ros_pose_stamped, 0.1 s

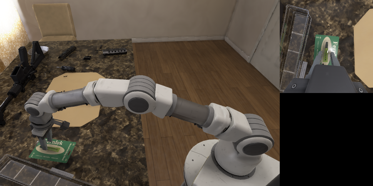R 630 397 953, 19 12 -97, 53 -85 0, 29. Camera 68 470 1594, 49 -58 -65, -77 -64 0
pose: {position: {x: 0.6304, y: 0.3967, z: 0.9528}, orientation: {x: -0.955, y: -0.273, z: -0.111, w: 0.032}}
gripper: {position: 0.0287}

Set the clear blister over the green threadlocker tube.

pose: {position: {x: 0.6304, y: 0.3967, z: 0.9478}, orientation: {x: -0.955, y: -0.274, z: -0.111, w: 0.032}}
gripper: {position: 0.0260}
